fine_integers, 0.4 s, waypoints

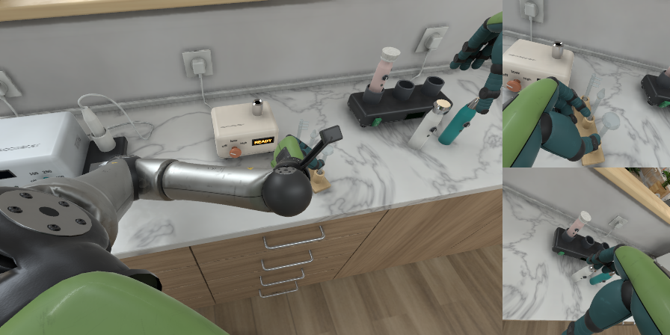R 615 0 1195, 0 0 -100, 89 46 0, 96, tips 15 -12 123, 21 106 124, 4 106 125, -13 107 122, -28 104 102. L 503 178 991, 71 -29 -64, -36 -93 1, 16, tips 15 -26 125, 15 -68 125, 7 -44 74, -10 -40 66, -21 -39 60. Camera 110 46 1445, 49 38 -78, 62 -79 0
61509,-26,119511,-16256,-26879,11,9600,1492,-1201,12307,2112,10562,12425,394,10631,12533,-1256,10666,12163,-2815,10434,10224,50269,17814,99144,26590,-4939,12356,1556,1481,-2552,12451,1535,-6842,12528,660,-4374,7415,-1004,-4010,6588,-2097,-3882,5958

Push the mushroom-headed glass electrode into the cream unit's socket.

61509,-29,119510,-16257,-26877,3,9600,1492,-1200,12307,2112,10562,12425,393,10631,12533,-1256,10666,12164,-2815,10434,10224,50634,17609,97946,26589,-4963,12325,1505,1495,-2638,12452,1526,-6856,12526,656,-4362,7373,-1011,-3999,6579,-2102,-3890,5891
